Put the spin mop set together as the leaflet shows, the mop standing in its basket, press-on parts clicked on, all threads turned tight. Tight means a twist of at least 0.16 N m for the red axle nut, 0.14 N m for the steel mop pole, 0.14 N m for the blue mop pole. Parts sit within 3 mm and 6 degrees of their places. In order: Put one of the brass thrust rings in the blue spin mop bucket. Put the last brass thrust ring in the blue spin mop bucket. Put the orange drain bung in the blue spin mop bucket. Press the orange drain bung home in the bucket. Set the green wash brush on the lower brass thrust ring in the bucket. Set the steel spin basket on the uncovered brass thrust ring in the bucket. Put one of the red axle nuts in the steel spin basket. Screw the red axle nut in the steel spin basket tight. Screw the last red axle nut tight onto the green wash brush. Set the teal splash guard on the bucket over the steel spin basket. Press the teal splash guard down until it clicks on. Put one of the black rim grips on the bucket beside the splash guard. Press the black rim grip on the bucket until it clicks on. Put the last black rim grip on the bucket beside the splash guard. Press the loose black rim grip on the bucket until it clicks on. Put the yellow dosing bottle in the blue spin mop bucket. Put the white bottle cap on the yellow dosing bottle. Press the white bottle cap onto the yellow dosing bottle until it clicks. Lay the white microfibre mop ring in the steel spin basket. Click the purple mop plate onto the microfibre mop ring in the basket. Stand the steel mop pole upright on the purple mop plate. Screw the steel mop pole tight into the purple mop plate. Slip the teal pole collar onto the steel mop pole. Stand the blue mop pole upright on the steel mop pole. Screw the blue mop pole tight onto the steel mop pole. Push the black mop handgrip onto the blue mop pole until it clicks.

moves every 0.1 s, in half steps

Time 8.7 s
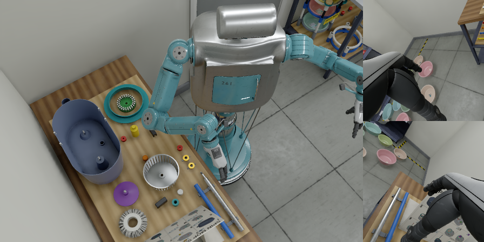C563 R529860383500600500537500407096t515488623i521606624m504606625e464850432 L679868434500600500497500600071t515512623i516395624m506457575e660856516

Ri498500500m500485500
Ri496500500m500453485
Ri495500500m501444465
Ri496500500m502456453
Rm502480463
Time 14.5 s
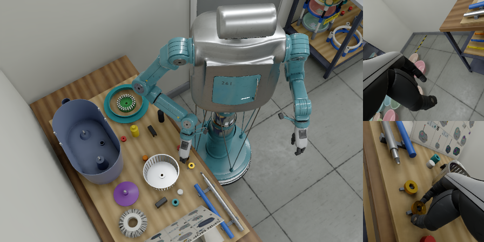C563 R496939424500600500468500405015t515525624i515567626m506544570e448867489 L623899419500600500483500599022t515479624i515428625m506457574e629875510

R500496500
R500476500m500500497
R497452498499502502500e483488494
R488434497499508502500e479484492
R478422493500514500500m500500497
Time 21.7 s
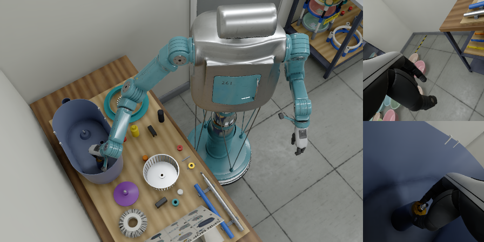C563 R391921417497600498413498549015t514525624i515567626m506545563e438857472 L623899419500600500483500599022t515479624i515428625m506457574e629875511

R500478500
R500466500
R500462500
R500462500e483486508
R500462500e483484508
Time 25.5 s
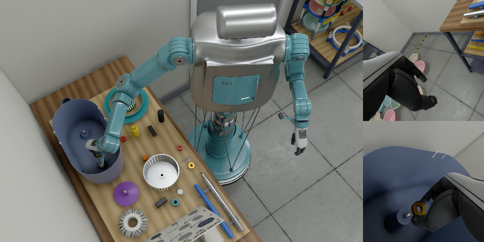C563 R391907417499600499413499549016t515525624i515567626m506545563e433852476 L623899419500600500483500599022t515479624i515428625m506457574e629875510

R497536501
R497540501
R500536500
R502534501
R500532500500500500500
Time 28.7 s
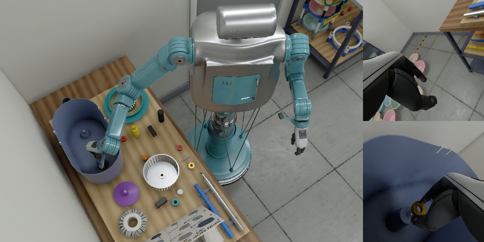C563 R390913417499600499413500549016t515525624i515567626m506545563e434853475 L623899419500600500483500599022t515479624i515428625m506457574e629875510

R501532498
R500530500
R500530500
R500530500
R500518500
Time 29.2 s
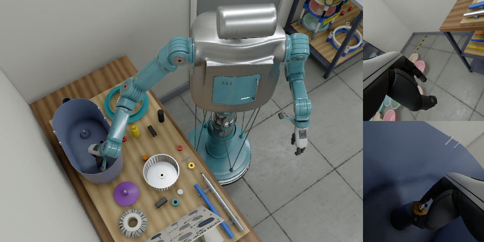C563 R390921417499600500413499549016t515525624i515566626m506545563e437856472 L623899419500600500483500599022t515479624i515428625m506457574e629875510

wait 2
Rt501509498i501493498
Rt500503500i500497500
Rt500499500i500501500
Rt500499500i500501500
Rt500498500i500502500
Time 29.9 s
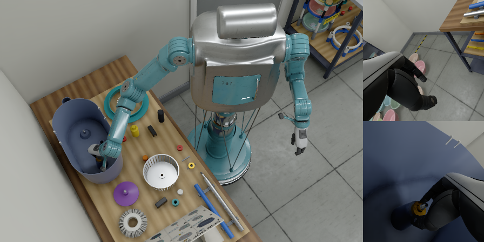C563 R390921417499600499413499549018t515523624i515568626m506545563e437856472 L623899419500600500483500599022t515479624i515428625m506457574e629875510

Rt500498500i500502500
Rt500495500i500507500m500500502
Ri500508500m500499506
Rt500497500m500500506
Ri500502500m500500506
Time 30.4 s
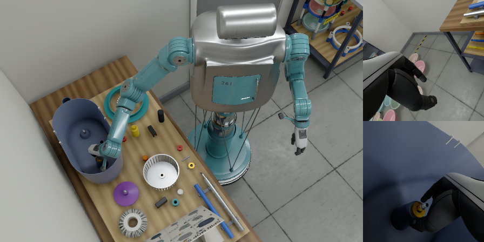C563 R390921417499600499413499549026t514519624i515576626m506544568e437856472 L623899419500600500483500599022t515479624i515428625m506457574e629875510

Rt501500500m500500506
Ri500499500
hold
hold
R500496500m500500501
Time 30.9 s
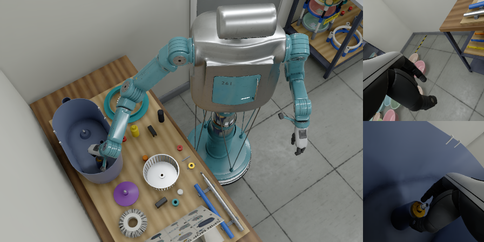C563 R390921417499600499413499549026t515519624i515576626m506544574e437856472 L623899419500600500483500599022t515479624i515428625m506457574e629875510

R500474500
R502450501500498500500t500499500i500501500
R508438503500494500500
R517432506500488500500
R532422513500474500500e469470556
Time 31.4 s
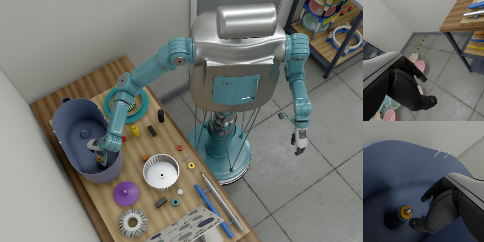C563 R393906418499600499410499543027t515518624i515576626m506544574e433853478 L623899419500600500483500599022t515479624i515428625m506457574e629875510

R553414522501460498500e466462573
R569410525501450498500e471460576
R580412523501444498500
R594430512501442498500
R606452501503442499500
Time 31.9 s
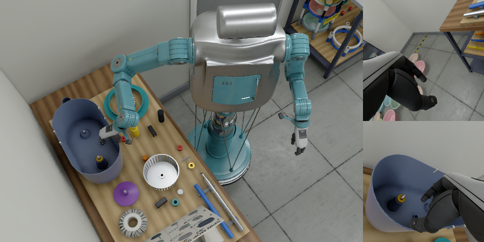C563 R414885423499600499400499496027t515518624i515576626m506544574e427844496 L623899419500600500483500599022t515479624i515428625m506457574e629875511

R613480486503444499500e491486506
R618502475501448498500e491490485
R619518469501450498500
R619524466501452498500
R619530469499452497500
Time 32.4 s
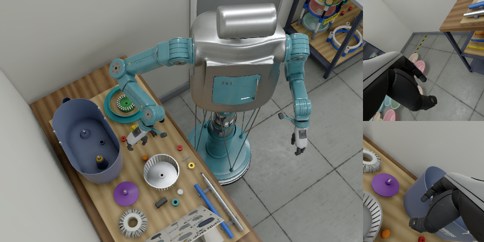C563 R445887416499600500413499451027t515518624i515576626m506544574e426844491 L623899419500600500483500599022t515479624i515428625m506457574e629875510

R618536471499452497500
R616544474499452497500
R614552477501452498500
R611560485501452498500
R607566492498454499500
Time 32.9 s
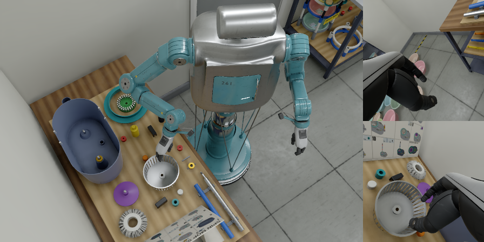C563 R475900411499600500442500418027t515518624i515576626m506544574e435856483 L623899419500600500483500599022t515479624i515428625m506457574e629875510

R601574498498454499500e536534492
R594580501499456497500e533530493
R587584505501458498500e533528497
R577582509500462500500e533526500
R563568509498468499500
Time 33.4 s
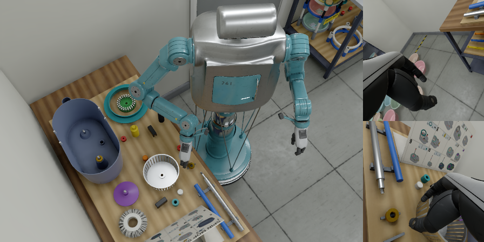C563 R498921413499600500477500403027t515518624i515576626m506544574e445865481 L623899419500600500483500599022t515479624i515428625m506457574e629875510

R547552508499476497500
R524528503
R507510500500496500500
R500500500
hold
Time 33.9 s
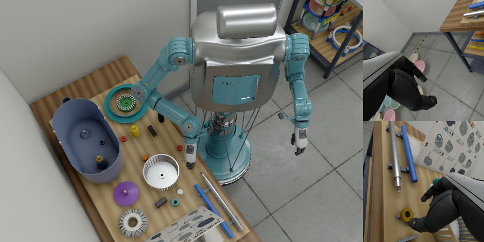C563 R503926413499600500485500401027t515518624i515576626m506544574e448867481 L623899419500600500483500599022t515479624i515428625m506457574e629875511

R500504500
R500520500501500498500
R500536500
R500540500
R500536500t500501500i500498500
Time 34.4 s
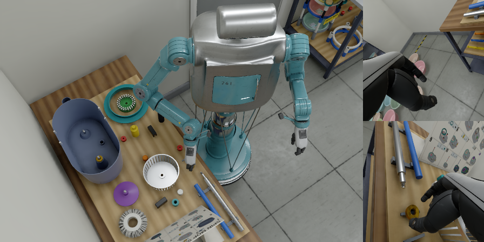C563 R503933413500600500485500401027t515518624i515576626m506544574e450868482 L623899419500600500483500599022t515479624i515428625m506457574e629875511

R499534502t500505499i500494499m500500499
R499530502t500501500i500498500m499500500
R500518500m499500500
Rm500500501
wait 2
Rt500505500i500494500
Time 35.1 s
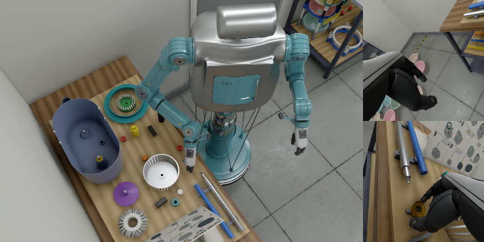C563 R503938413500600500485500401025t515519624i515574626m506544575e452869482 L623899419500600500483500599022t515479624i515428625m506457574e629875511

hold
Rt500505500i500493500
Rt500504500i500493500
Rt500501500i500497499
Rt501505499i501494498m500500499
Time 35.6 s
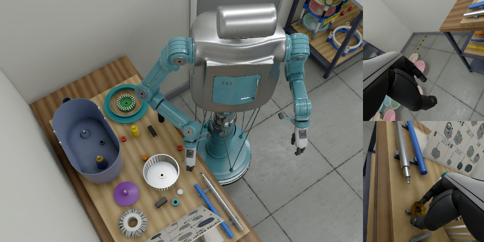C563 R503938413500600500485500401017t515523625i515568626m506544575e451869482 L623899419500600500483500599022t515479624i515428625m506457574e629875511

Rt501509498i502491497m500500497
Rt501511497i502490497
Rm500500497
Rt500511498m500500497
Ri500490498m500500497
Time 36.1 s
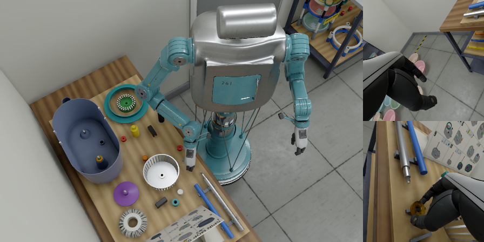C563 R503938413500600500485500401016t515524624i516567625m506544571e451869482 L623899419500600500483500599022t515479624i515428625m506457574e629875511

Rm500500497
hold
R499488502t501510498m500500497
R497464501500502500500
R485444502500506500500e473484497
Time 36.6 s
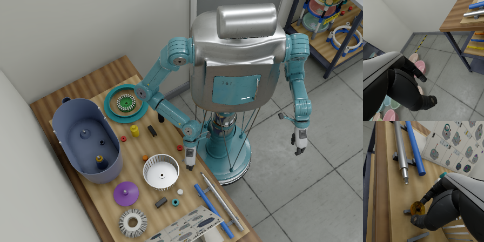C563 R503935413500600500484500401016t515525624i515567625m507544567e450868483 L623899419500600500483500599022t515479624i515428625m506457574e629875511

R467434503500512500500m500500497e464476501
R447428505500520500500e458470507
R431420508500526500500
R421416509500530500500m500501498
R418416510502530501500
